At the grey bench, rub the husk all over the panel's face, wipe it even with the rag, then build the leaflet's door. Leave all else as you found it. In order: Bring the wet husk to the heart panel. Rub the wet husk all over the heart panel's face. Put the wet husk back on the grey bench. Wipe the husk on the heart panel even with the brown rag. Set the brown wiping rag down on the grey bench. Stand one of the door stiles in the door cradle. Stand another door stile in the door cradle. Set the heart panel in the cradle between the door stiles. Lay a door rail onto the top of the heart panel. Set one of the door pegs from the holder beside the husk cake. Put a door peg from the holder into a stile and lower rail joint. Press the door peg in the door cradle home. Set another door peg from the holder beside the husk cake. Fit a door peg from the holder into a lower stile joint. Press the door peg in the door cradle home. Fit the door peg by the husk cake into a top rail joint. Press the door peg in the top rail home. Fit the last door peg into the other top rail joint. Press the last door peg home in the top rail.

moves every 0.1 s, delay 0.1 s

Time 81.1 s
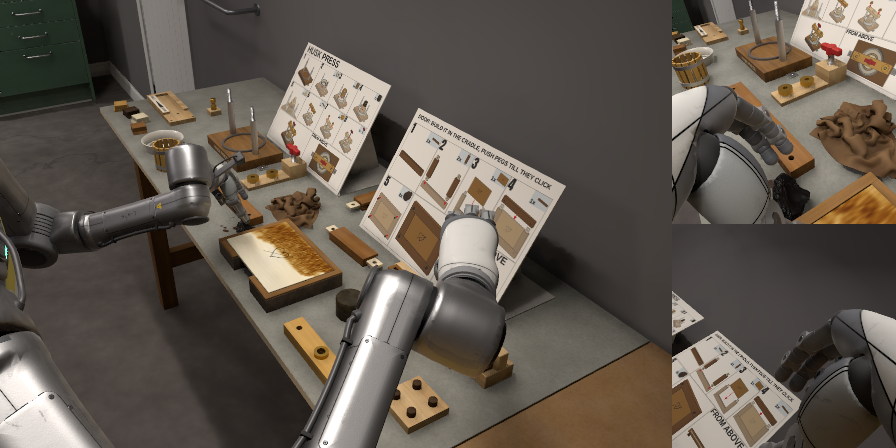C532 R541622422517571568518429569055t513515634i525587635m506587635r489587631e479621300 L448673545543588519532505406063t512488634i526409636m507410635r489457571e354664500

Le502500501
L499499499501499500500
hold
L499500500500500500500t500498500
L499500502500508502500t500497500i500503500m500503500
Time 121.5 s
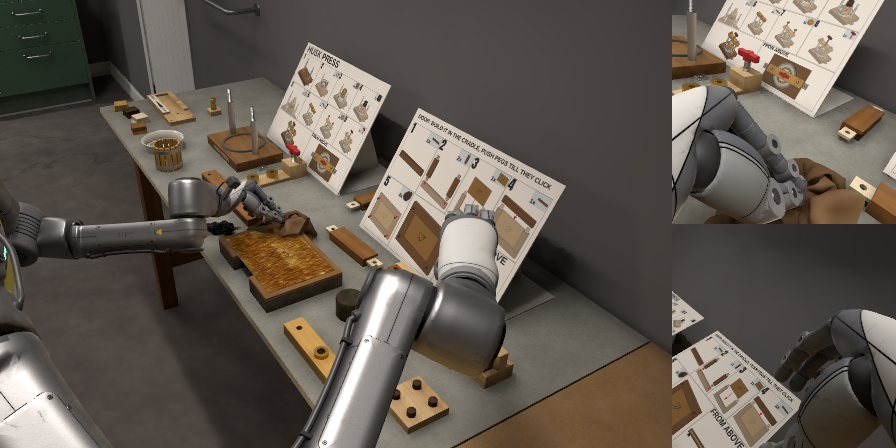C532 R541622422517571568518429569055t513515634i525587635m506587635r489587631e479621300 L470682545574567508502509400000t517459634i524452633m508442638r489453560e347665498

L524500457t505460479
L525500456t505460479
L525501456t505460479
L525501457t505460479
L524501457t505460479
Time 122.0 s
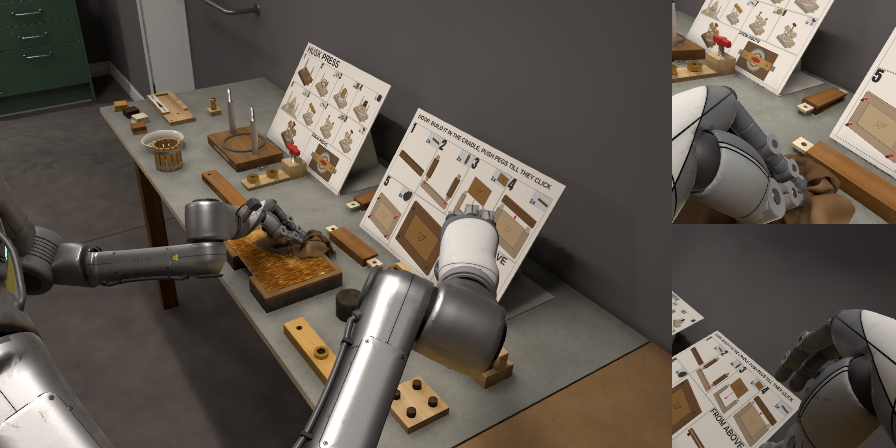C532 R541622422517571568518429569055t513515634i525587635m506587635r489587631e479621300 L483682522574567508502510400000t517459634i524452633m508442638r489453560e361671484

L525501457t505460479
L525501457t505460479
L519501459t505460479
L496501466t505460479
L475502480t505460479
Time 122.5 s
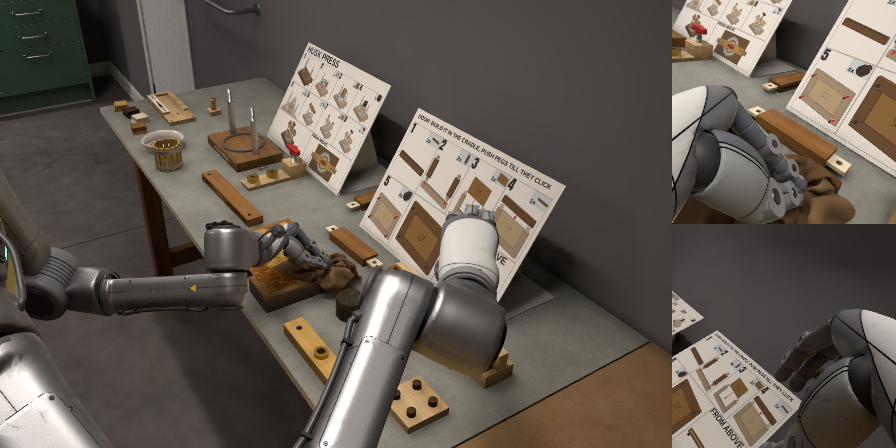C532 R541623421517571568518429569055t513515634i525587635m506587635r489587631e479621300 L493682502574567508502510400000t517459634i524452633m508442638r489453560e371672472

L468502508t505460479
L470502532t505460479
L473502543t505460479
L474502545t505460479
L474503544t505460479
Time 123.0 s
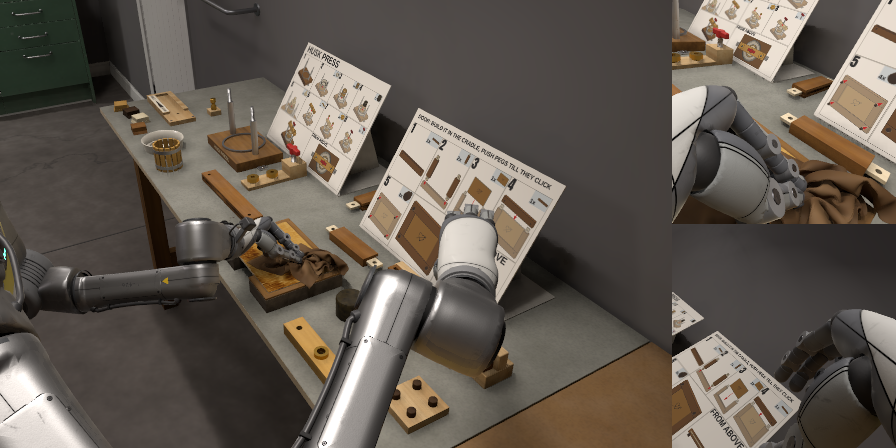C532 R541622422517571569518429569055t513515634i525587635m506587635r489587631e479621300 L477683514574567507502509400000t517459634i524452633m508443638r489453560e356673475

L473502544t505460479
L472502545t505460479
L473502545t505460479
L473501544t505460479
L472501538t505460479
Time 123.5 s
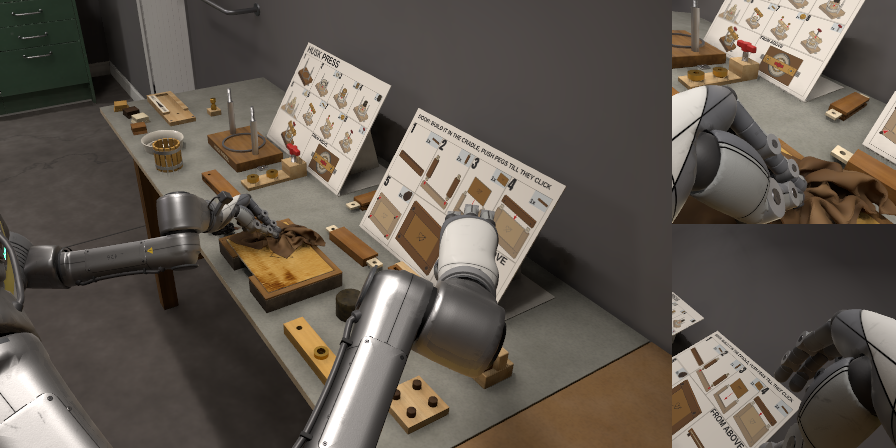C532 R541622422517571569518429569055t513515634i525587635m506587635r489587631e479621300 L464682537574567507501509400000t517459634i524452633m508443638r489453560e344670485

L467502515t505460479
L469502490t505460479
L489502471t505460479
L513502460t505460479
L524502457t505460479
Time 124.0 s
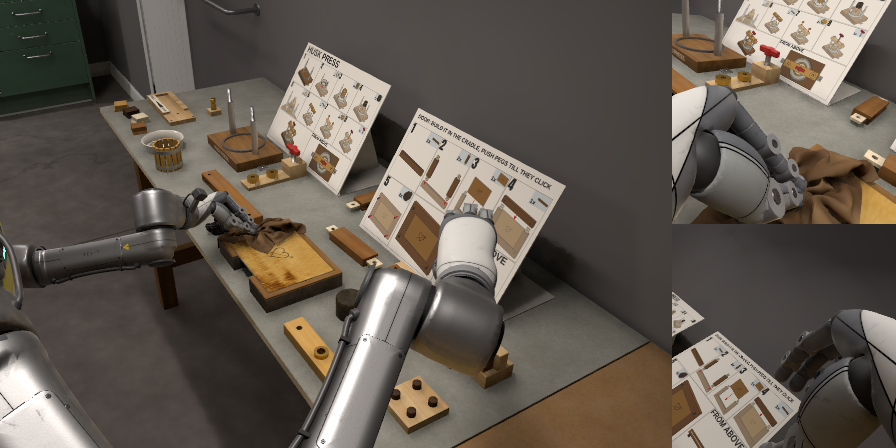C532 R541622422517571568518429569055t513515634i525587635m506587635r489587631e479621300 L456683531574567508502510400000t517459634i524452633m508442638r489453560e337671478

L526502457t505460479
L525503457t505460479
L524502457t505460479
L524502457t505460479
L525502457t505460479
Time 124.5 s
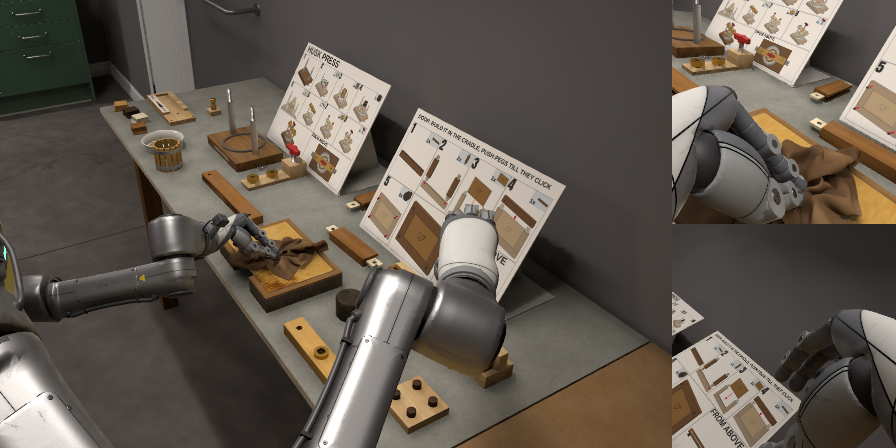C532 R541622422517571569518429569055t513515634i525587635m506587635r489587631e479621300 L470683509574567508502510401000t517459634i524452633m508442638r489453560e350674461

L525502457t505460479
L519502459t505460479
L497502467t505460479
L476502480t505460479
L468502507t505460479
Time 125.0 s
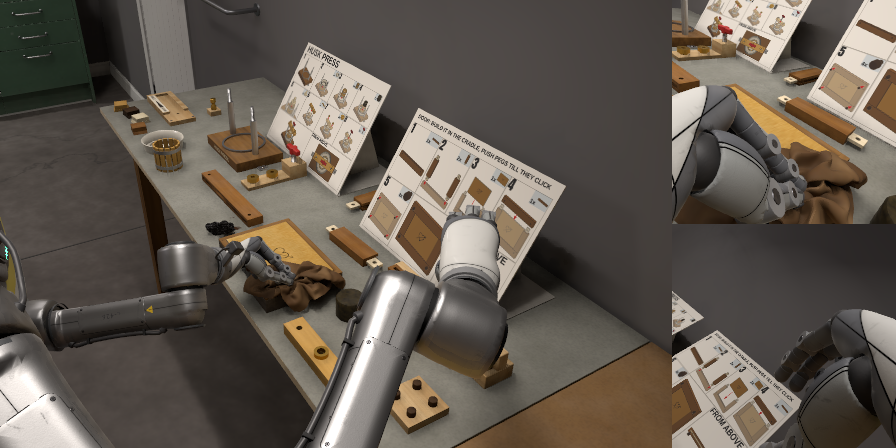C532 R541623421517571569518429569055t513515634i525587635m506587635r489587631e479621300 L473683490574567508502510401000t517459634i524452633m508442638r489453560e352673447

L470502532t505460479
L473502544t505460479
L474502545t505460479
L473502544t505460479
L472502544t505460479
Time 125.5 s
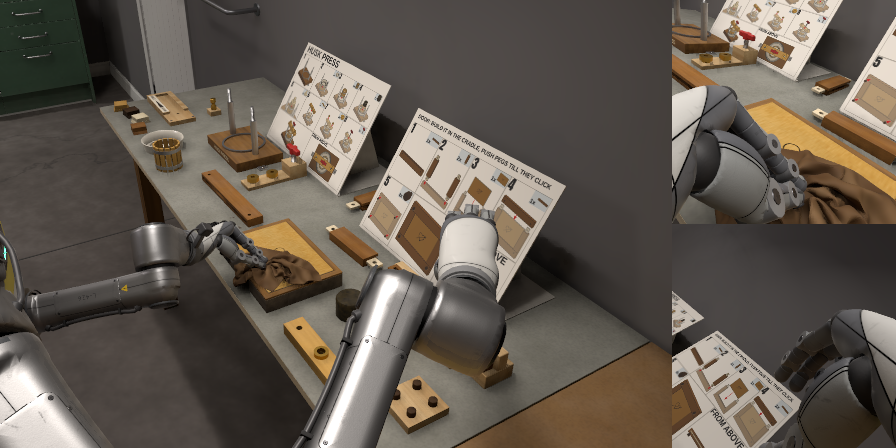C532 R541623422517571569518429569055t513515634i525587635m506587635r489587631e479621301 L459683510574567507501509400000t517459634i524452633m508443638r489453560e340673457

L472501545t505460479
L473501545t505460479
L473502544t505460479
L475502540t505460479
L484501525t505460479
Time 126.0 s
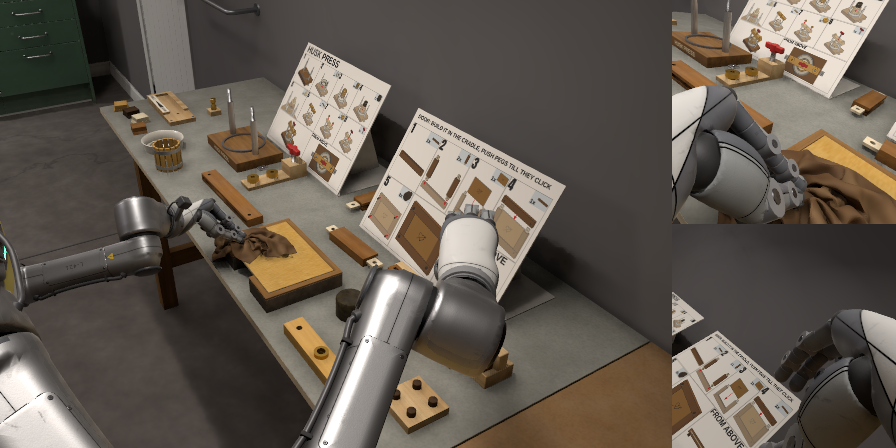C532 R541622422517571569518429569055t513515634i525587635m506587635r489587631e479621300 L446683532574566507501509400000t517459634i524452633m508443638r489453560e329670470

Lt505460479
Lt505460479
L499501501t505460479
Lt505460479e499499506
Lt505460479
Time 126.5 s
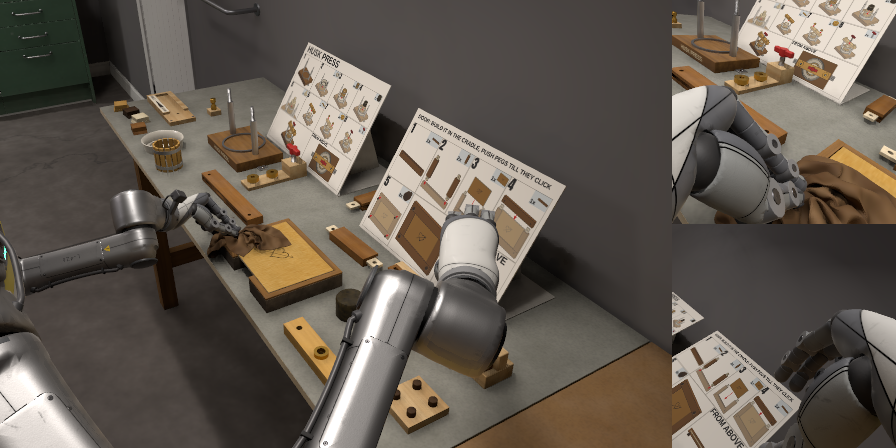C532 R541623421517571569518429569055t513515634i525587635m506587635r489587631e479621300 L444683534574567508502509400000t517459634i524452633m508443638r489453560e328670472

Lt505460479
Lt505460479
L499496500t505460479
L499480500t505460479
L500463501t505460479
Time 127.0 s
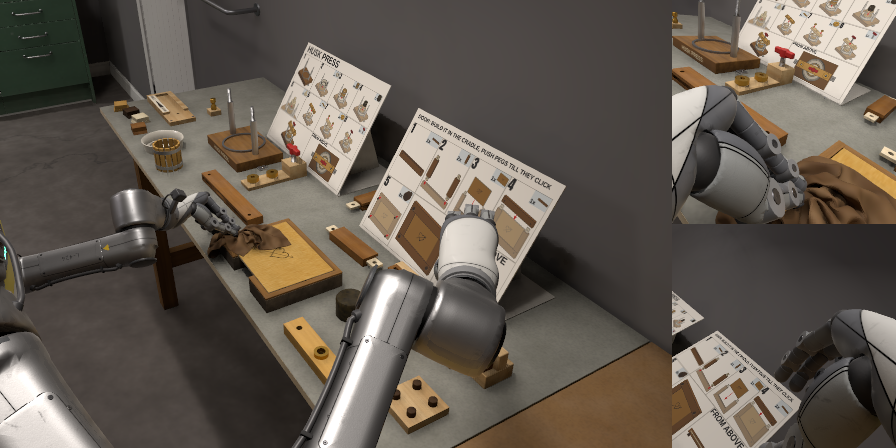C532 R541623422517571568518429569055t513515634i525587635m506587635r489587631e479621300 L444681534574567508502509400000t517459634i524452633m508443638r489453560e328670472

L500455502t505460479e509498523
L502456504500500501500t505460479e513497528
L507464511500500502500t505460479
L512473519499500503500t505460479
L519484527499500504500t505460479
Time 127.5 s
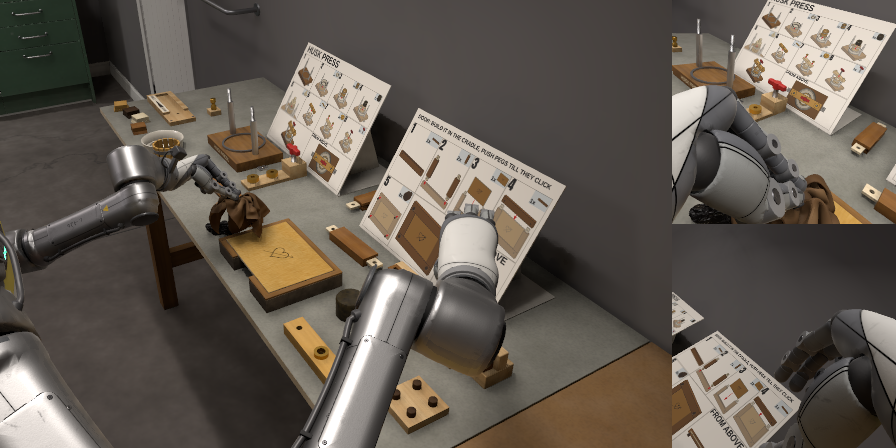C532 R541622422517571568518429569055t513515634i525587635m506587635r489587631e479621300 L448659539572569507502509400000t517459634i524452633m508443638r489453560e336668487

L524491535500500505500t505460479e533490538
L527496539500500506500t505460479e534487539
L528499542500500506500t505460479e535485537
L528500542500500506500t505460479e536484533
L528499542500500507500t505460479e536482531
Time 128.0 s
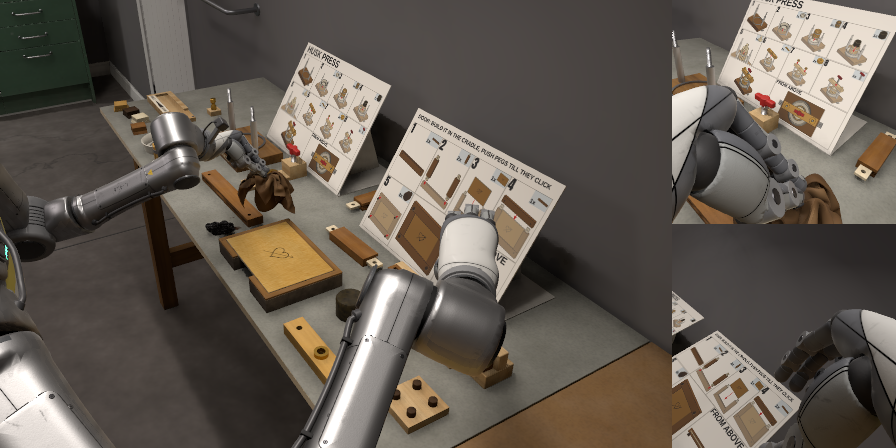C532 R541623422517571568518429569055t513515634i525587635m506587635r489587631e479621300 L461658558565575506500508400000t517459634i524452633m508443638r489453560e350663503

L528499541500499507500t505460479e537480529
L527502539500499506500t505460479e534480524
L519512528500500504500t505460479
L509520516t505460479
L502515506t505460479
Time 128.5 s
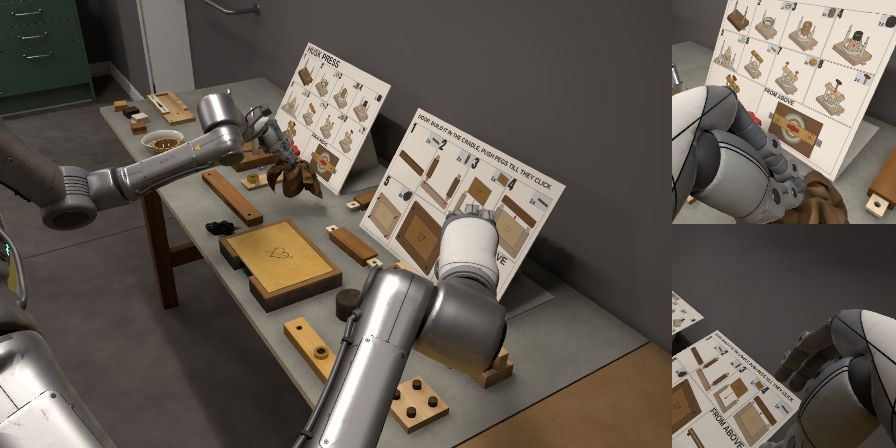C532 R541623422517571568518429569055t513515634i525587635m506587635r489587631e479621300 L474663577557582505499507400000t517459634i524452634m508442638r489453560e367654516

L499505501500499500500t505460479
Lt505460479
Lt505460479
Lt505460479
Lt505460479
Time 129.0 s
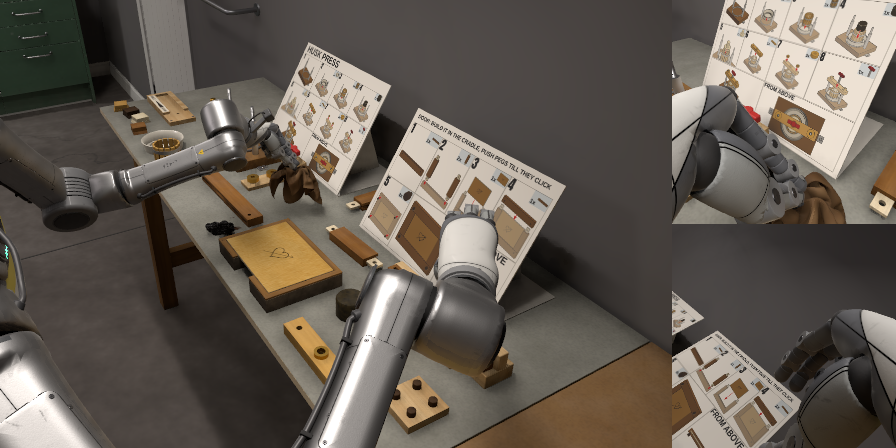C532 R541623422517571568518429569055t513515634i525587635m506587635r489587631e479621300 L474665577557582506500507400000t517459634i524452634m508442638r489453560e368654516

Lt505460479
Lt505460479
Lt505460479
Lt505460479
Lt505460479
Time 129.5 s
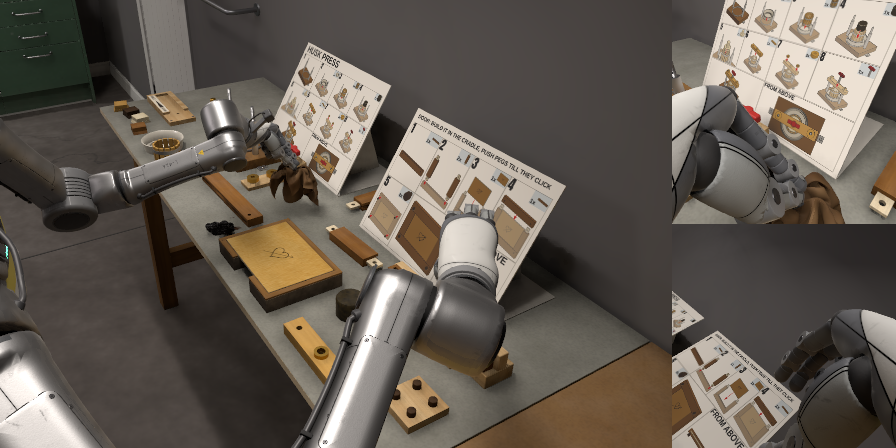C532 R541622422517571568518429569055t513515634i525587635m506587635r489587631e479621300 L474665577557582506500507400000t517459634i524452634m508442638r489453560e368654516

Lt505460479
Lt505460479
Lt505460479
Lt505460479
Lt505460479
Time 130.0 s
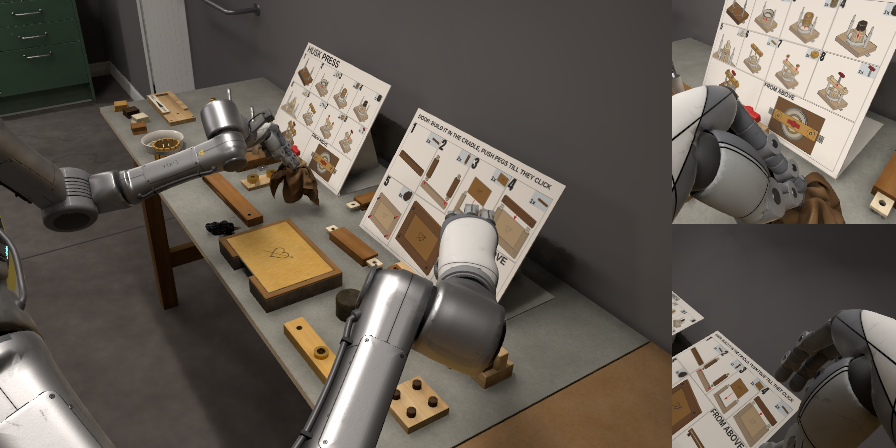C532 R541622422517571568518429569055t513515634i525587635m506587635r489587631e479621300 L474665577557582506500507400000t517459634i524452634m508442638r489453560e368654516

Lt505460479
Lt505460479
Lt505460479
L499505500t505460479
L499517499t505460479
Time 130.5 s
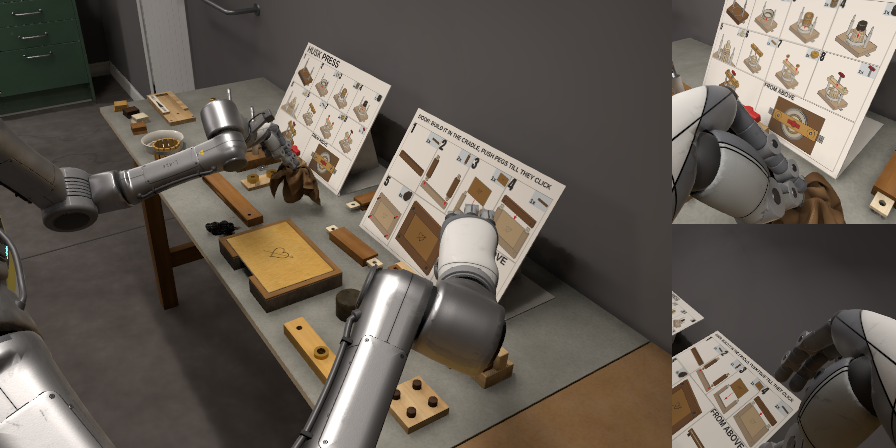C532 R541622422517571568518429569055t513515634i525587635m506587635r489587631e479621300 L474665577557582506500507400000t517459634i524452634m508442638r489453560e368654516

L499528499t505460479
L499531499t505460479
L499531500t505460479e498505493
L499530499t505460479
L498526500t505460479
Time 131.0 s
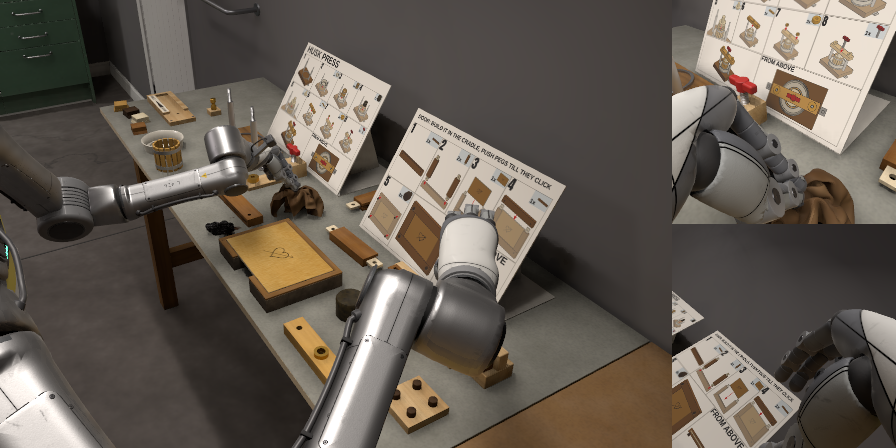C532 R541623422517571568518429569055t513515634i525587635m506587635r489587631e479621300 L474680577557582506500507400000t517459634i524452634m508443638r489453560e367657512

L498523499t505460479
L498518500t505460479
L499509500t505460479
Lt505460479
Lt505460479
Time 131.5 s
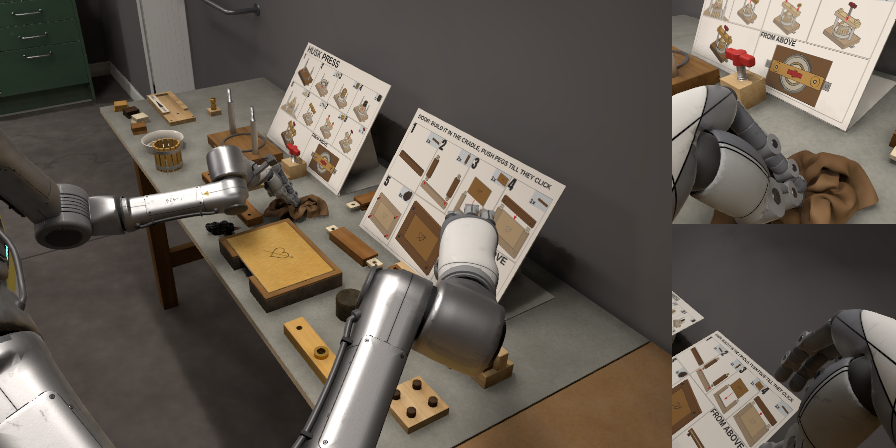C532 R541622422517571568518429569055t513515634i525587635m506587635r489587631e479621300 L474689577557582506500507400000t517459634i524452634m508443638r489453560e367659508

Lt505460479
Lt505460479
Lt505460479
Lt505460479
Lt505460479
Lt505460479
Lt505461480
Lt503470486i498505497m497517488r500501502
Lt499496496i502487502m499495495r500503506
Lt496520500i502470503m499474499r500502506
Lt495528501i502469502m498479498r500503508
Lt496526501i500476499m499479499r500501506
Lt498511500i499488499m499492499
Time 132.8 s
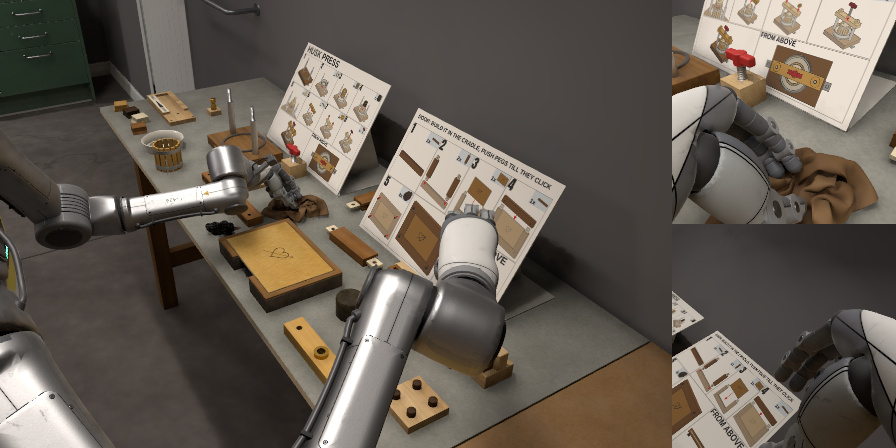C532 R541623422517571568518429569055t513515634i525587635m506587635r489587631e479621300 L474689577557582506500507400042t514479634i527422636m507420636r489457569e367659508

Lt500502500
hold
hold
hold
L499495499
L498489499
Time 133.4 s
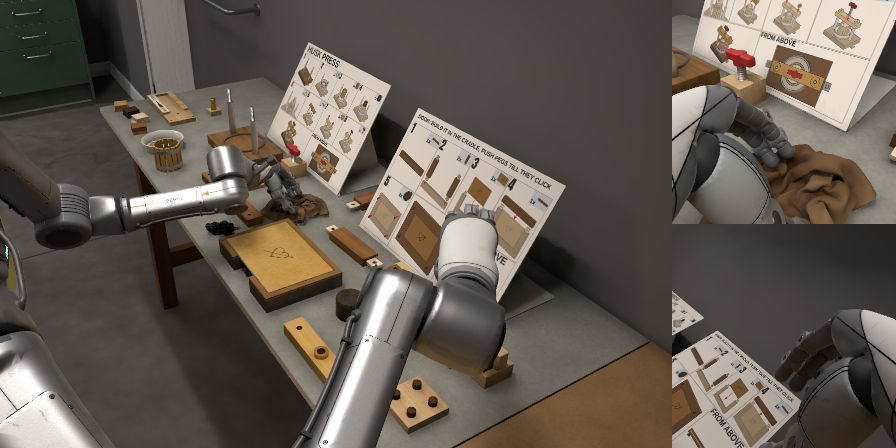C532 R541623422517571568518429569055t513515634i525587635m506587635r489587631e479621300 L474689577557582506500507400054t513484634i525414635m506414635r489457571e367659508

L497480500
L496474500e498494509
L496469500e498493511
L495466500e499493511
L495465499e500493511
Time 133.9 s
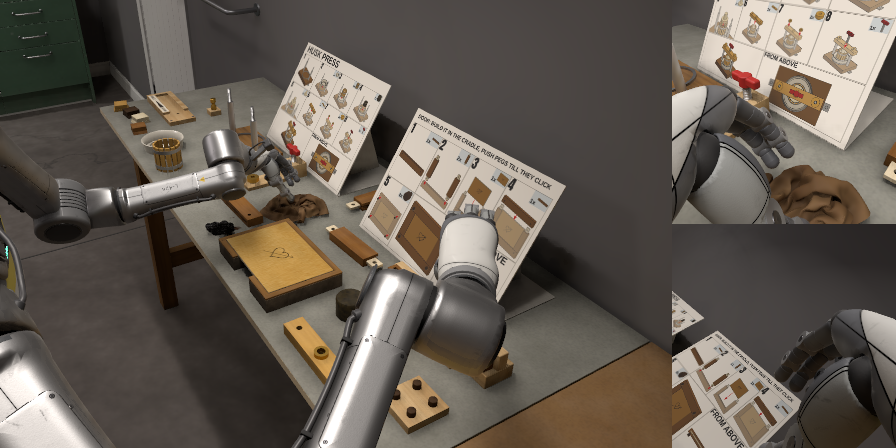C532 R541623422517571568518429569055t513515634i525587635m506587635r489587631e479621300 L473677577557582506500507400054t513484634i525414635m506414635r489457571e365657512

L495466499
L496477500
L498490500
hold
hold
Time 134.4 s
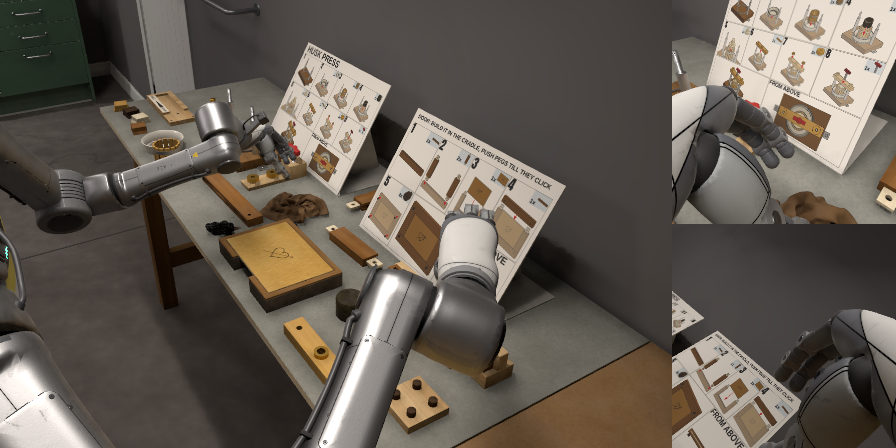C532 R541622422517571568518429569055t513515634i525587635m506587635r489587631e479621300 L471665577557582506500507400054t513484634i525414635m506414635r489457571e365655515

R495502504494505500500 L495493482510508499500t500497500i500501500m500501500
R491504508489510501500 L491486465520515498500t501494500i500505500m500505500
R488503510488512500500 L488483458524517498500t501494500
R490504511488512500500 L488483458524518498500i500505500m500505500e461505492
R492506511487512500500 L489485458524518498500t500496499m500502499e461502494
